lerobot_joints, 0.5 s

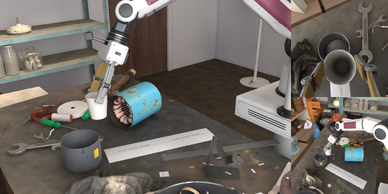R joints -62 43 72 19 40 150, 309 679 212, 1 47 -88, 99 -15 -7, 68. Camera -576 1066 610, 77 -50 -40, -56 -83 -4
{"j1.pos": -62.4, "j2.pos": 43.3, "j3.pos": 72.2, "j4.pos": 19.2, "j5.pos": 40.4, "j6.pos": 150.2, "grip.pos": 47}

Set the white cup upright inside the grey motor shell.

{"j1.pos": -67.3, "j2.pos": 51.7, "j3.pos": 59.2, "j4.pos": 9.6, "j5.pos": 42.2, "j6.pos": 161.2, "grip.pos": 43}
